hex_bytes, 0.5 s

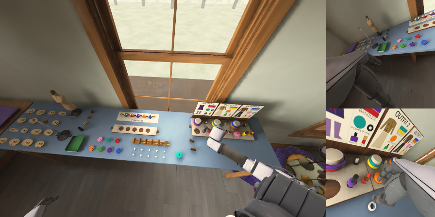R 402 818 346, 0 100 1, 77 -1 64, 36, tips 15 22 125, 23 72 126, 5 72 125, -11 40 66, -27 38 59. L -482 670 -92, 0 100 0, 59 0 -81, 96, tips 15 12 123, 26 -105 124, 5 -106 125, -16 -106 122, -40 -102 103. Base. Camera 908, 0 81 59, 100 0 0

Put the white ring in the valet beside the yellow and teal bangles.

6BD712A1B8097E18D4A0B800800800800800800800800800800800800800800800800800800800800800000800800800800800800800800800800800800800800800800800800
